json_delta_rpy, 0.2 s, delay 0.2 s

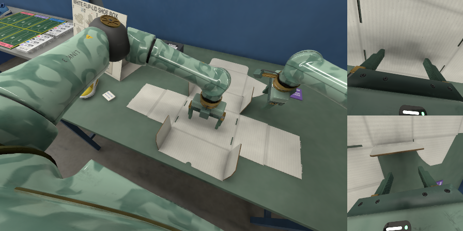R 661 -154 74, 31 -1 -95, 94 14 30, 68. L 486 48 27, 1 -1 -100, -2 -100 1, 104. Base. Head 25 55. Camera 156 30 503, 52 24 -82, 42 -91 0

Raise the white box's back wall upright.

{"right": {"position": {"x": 5.1, "y": 5.6, "z": -5.2}, "rotation": {"roll": -0.8, "pitch": -1.2, "yaw": 1.7}}}
